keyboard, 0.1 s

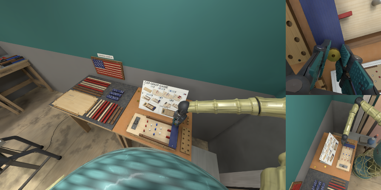R 286 757 394, 0 100 0, -60 0 80, 22. Base. Camera 1685, 0 72 69, 100 0 0

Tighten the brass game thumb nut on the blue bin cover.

> d1 s1 e11 x22
